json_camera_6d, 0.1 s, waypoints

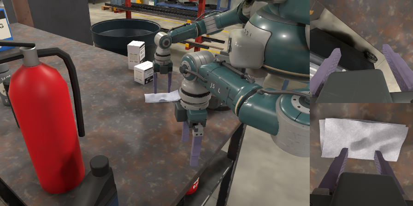R 32 -58 1106, 0 85 53, -99 6 -11, 50. L 88 117 627, -1 85 53, -13 -52 84, 80. Camera 1440, 1 -85 -53
{"right": {"position": [0.032, -0.058, 1.106], "rotation": [0.128, 0.523, -0.843, -0.992, 0.063, -0.111], "gripper": 0.050}, "left": {"position": [0.088, 0.117, 0.627], "rotation": [-0.992, 0.062, -0.111, -0.127, -0.522, 0.843], "gripper": 0.080}}

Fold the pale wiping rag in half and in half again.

{"right": {"position": [0.032, -0.050, 1.114], "rotation": [0.128, 0.521, -0.844, -0.992, 0.066, -0.110], "gripper": 0.050}, "left": {"position": [0.088, 0.117, 0.626], "rotation": [-0.992, 0.062, -0.111, -0.127, -0.522, 0.843], "gripper": 0.080}}
